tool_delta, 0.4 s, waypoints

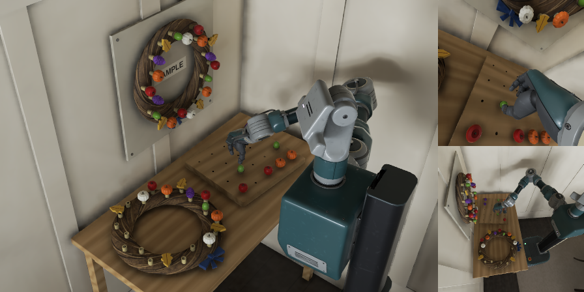R 66 1201 1445, -2 100 2, -51 -3 86, 23, tips 15 21 125, 15 73 125, 6 43 74, -10 40 66, -22 39 60. Base. Camera 1317, 0 62 78, 100 0 0

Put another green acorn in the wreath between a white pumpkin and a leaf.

R475500519500500501501t500499500i500500500m500500500r500499500l501500500 B500500500
